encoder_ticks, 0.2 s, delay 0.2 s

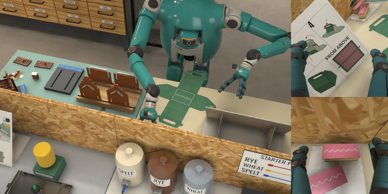R joints 83 24 -51 50 -154 52 -40, 796 -96 951, 81 1 -59, 1 -100 0, 126, tips 0 -75 146, 12 74 147, -12 74 147. L joints 12 78 5 132 56 -41 85, 495 284 1050, 82 -38 -42, -56 -64 -52, 126, tips 0 75 145, 12 -74 147, -12 -74 147. Torso joints 467. Base. Camera 1787 209 2454, -63 -18 -76, -25 97 -3
2988,2318,1465,2617,299,2639,1597,126,0,-75,146,12,74,147,-12,74,147,2187,2936,2099,3548,2683,1586,3014,126,0,75,145,12,-74,147,-12,-74,147,467,0,0,2048

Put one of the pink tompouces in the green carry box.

3012,2293,1437,2543,326,2604,1597,126,0,-75,146,12,74,147,-12,74,147,2187,2936,2100,3547,2684,1587,3013,126,0,75,145,12,-74,147,-12,-74,147,467,0,0,2048
